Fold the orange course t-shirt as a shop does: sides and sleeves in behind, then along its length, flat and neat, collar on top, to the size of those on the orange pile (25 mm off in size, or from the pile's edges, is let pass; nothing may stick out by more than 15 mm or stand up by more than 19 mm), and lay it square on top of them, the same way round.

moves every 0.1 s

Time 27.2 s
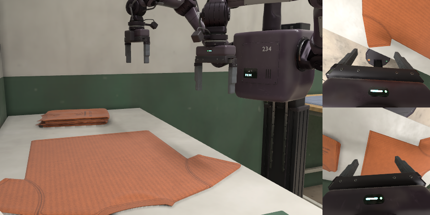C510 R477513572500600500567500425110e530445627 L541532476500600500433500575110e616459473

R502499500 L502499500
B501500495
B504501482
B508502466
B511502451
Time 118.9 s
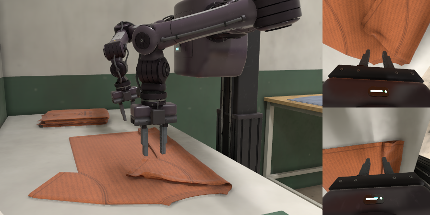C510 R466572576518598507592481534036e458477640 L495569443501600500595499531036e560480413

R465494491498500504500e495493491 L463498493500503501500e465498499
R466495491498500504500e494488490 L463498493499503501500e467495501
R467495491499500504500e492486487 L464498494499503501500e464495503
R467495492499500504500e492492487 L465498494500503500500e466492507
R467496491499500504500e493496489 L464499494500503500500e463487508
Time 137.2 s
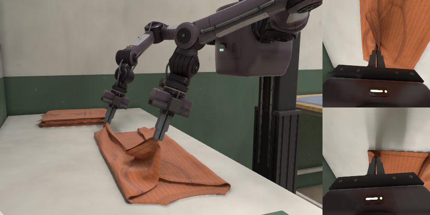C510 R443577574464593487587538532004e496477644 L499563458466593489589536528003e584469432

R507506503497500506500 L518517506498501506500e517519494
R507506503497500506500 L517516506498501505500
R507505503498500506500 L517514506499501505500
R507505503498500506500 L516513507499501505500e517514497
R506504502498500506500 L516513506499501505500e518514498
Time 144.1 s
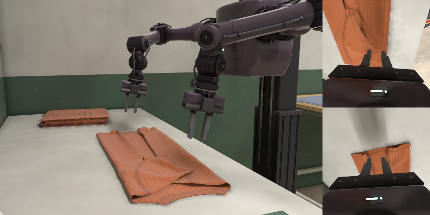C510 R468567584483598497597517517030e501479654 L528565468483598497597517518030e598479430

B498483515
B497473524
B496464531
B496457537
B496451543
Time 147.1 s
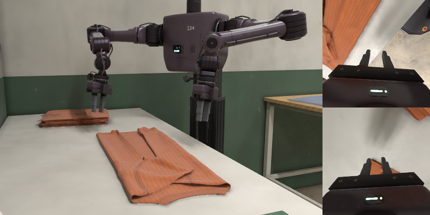C510 R431568588489599487562517577037e418479665 L539567535489599487562517577040e617480532

R504502497501490500500 L481503522501489499500
R504502496500489499500 L480503523501489500500e459488487
R505503495500488499500 L479503525501489500500e456481489
R505503495501487500500 L478502525501488500500e452486492
R505503495501487500500 L478503526501487500500e452491495
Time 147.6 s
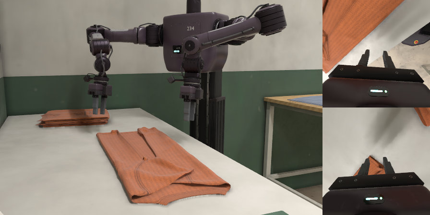C510 R433569585493599487543515589040e418479662 L527568547493599487544515589040e594475526

R506503495501487500500 L477503527501486500500e449490499
R506503495501487500500 L477504528501486500500e448489503
R505502495501487500500 L476504527501486500500e451496506
R505503495501486500500 L476503528502486500500e454497509
R506503495501486500500 L477504528502487500500e456496512
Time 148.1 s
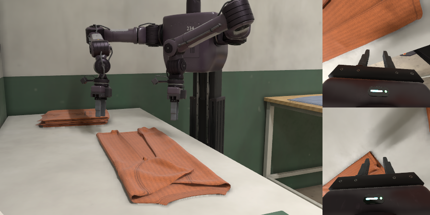C510 R435571582496599488519513597040e418479658 L514571562497599488519513597040e567471528

R506503495501487499500 L477504527501487500500e458501514
R506503494501487499500 L477503527501487500500e462507515
R506503494501487500500 L477503526502487500500e465503517
R506502495501488500500 L478503525502487500500e467498519
R506502496501488500500 L480503524501488500500e471501518
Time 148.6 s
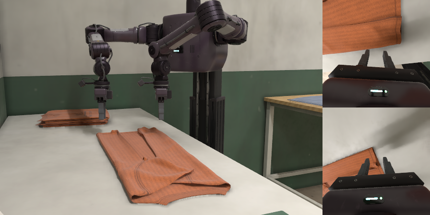C510 R438574579500599490494510599040e419479653 L500573576500599490494510599040e545471537

R505502496500488500500 L481503523501489500500
R505502496500489500500 L482503521501490500500
R505502496501490500500 L484502520501490500500
R505502496501491500500 L485502518501491500500
R504501497501493500500 L487502516501492500500
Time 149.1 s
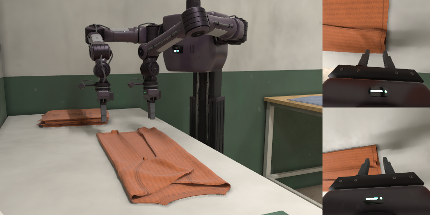C510 R440575577503600491474509596040e419479649 L490575588503600491474509596040e534475546

R503501498500494500500 L489501513500494500500
R502500499500496500500 L494501508500497500500
R502499500 L499500503500499501500
hold
hold
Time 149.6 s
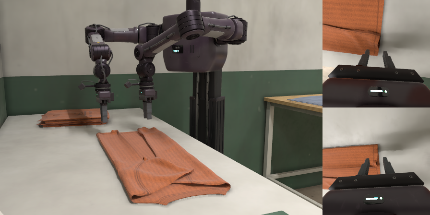C510 R440576576503600492468509594040e420479648 L486576591503600492468509594040e530477549

hold
hold
R501499500 L502499500
R502499500
L502499499
hold
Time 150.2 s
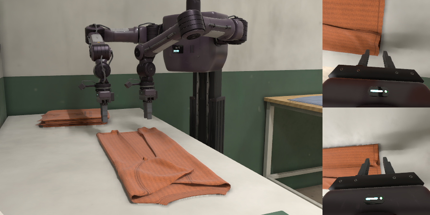C510 R441576576503600492468509594040e420479648 L487575591503600492469509595040e531477548

hold
hold
R501503500 L501504501
R501508500 L501508500
R501512499499500500500 L502512499499500500500
R502514499 L502515499
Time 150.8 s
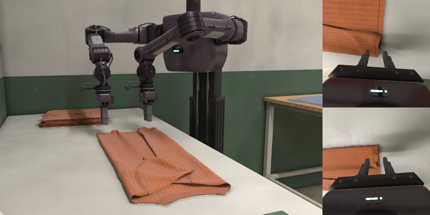C510 R441579576504600491469509594040e420481647 L487579591503600491469509594040e530479549

R502515500 L501516500e496505504
R501515499499500500500 L501515499e496506504
R501513500 L501512499499500500500
R501510500 L502510500
R501506500 L502506500
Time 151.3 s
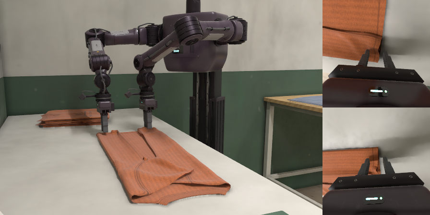C510 R441587575504599490469510594040e420485646 L487587590504599490469511594040e529482551

R502504500 L501504500
R502503500 L501504500
R501504500 L501504500
R501504500e501499496 L501504501
R501503501 L501504501
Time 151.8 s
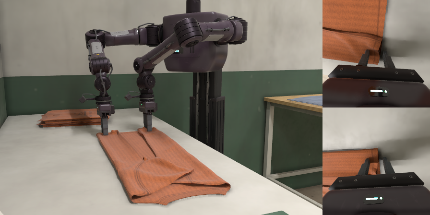C510 R441590575504599490468510594040e421486645 L487589590504599490469511594040e528484551

hold
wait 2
R501501501500500500496 L502500500500500500497
L502500500500500500497
hold
L501500500500500500496
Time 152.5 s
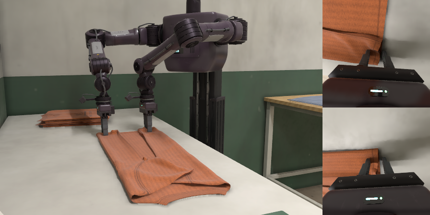C510 R441590575504599490469510594036e421485645 L487590590503599490469511594037e528485551

R502500499500500500497 L501500500500500500497
R502500498500500500497 L501500499500500500497
R502500499500500500497 L502499499500500500497
R502500498499500500500 L502499498500500500497
R502500498 L502500498500500500497
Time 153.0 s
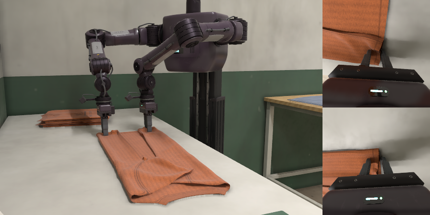C510 R441590575504599490469510594033e421486644 L487590590504599490469511594030e529484551

R502500497499500499500 L502500498499500500497
R502500497498500499500 L502500497498500499497
R502500498498500500497 L502500497498500499497
R502500497498500500500 L502499498498500500497
R502500497498500499497 L502499498498500500497
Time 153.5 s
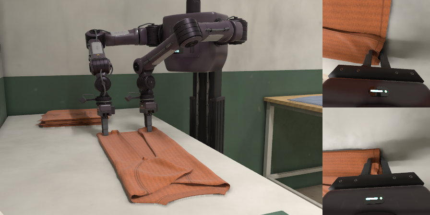C510 R441590574504599488469513594028e421486645 L488590589505599487469514594022e528484552

R502500497497500499500 L502500498498500499497
R502500498497500499497 L502500497497500499497
R502500497496500499500 L502500498497500499497
R502500497496500498497 L502499498497500499497
R503500496495500498500 L502499498496500499497
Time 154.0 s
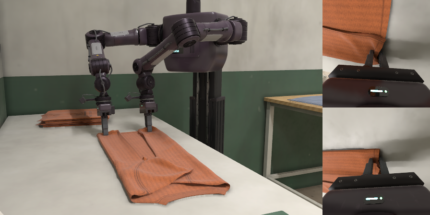C510 R442590572507598482469519593019e420486648 L488590587507598482469519593016e526484554

R502500497496500499497 L502500497496500499497
R502500497496500499500 L501500498497500499497
R502500499498500499497 L502499499498500499497
L502500500499500500497
R501500499500500500497 L501500500500500500500
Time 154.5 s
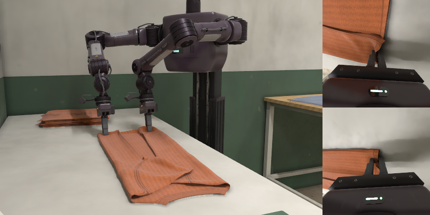C510 R442590571509597478470524592014e419487651 L488590586508597477469525592006e524484556

L501500500500500500497
R502500500499500500497
hold
R501500501500500500497
hold
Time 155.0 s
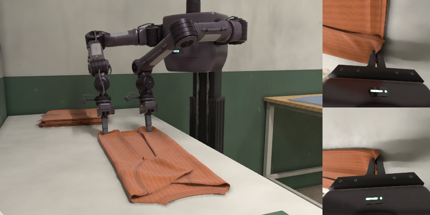C510 R442589571509597476470525592005e419487651 L488589586508597477469525592004e524484556

R501502502 L501500500501500500506
hold
hold
R501497500 L502496498
R502493497502500501500 L503491495
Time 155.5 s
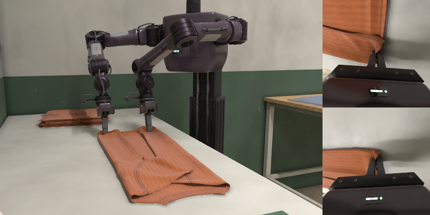C510 R442589571509597477470525592005e419487651 L488589586508597478470524592004e525484556

R504489494502500501497 L504487493501500501500
R505485492502500501500 L504485491
R505483491 L505484490502500500500e509486489
R504482489502500501506 L505483490502500500500e510485489
R505481488 L505481488502500501500e512481488
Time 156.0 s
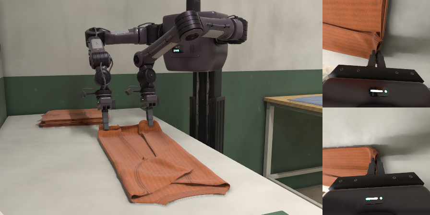C510 R444581566507598480469521593004e420484645 L490581581507598480469521593004e529477550

R506480487502500501500 L506480487e511476491
R506479485502500501500 L506479485502500501500e514478489
R506480485502500501500 L507481485502500501500e517484487
R507479484502500501500 L507480484502500501500e518484488
R507479485503500501500 L506479484502500500500e518481490
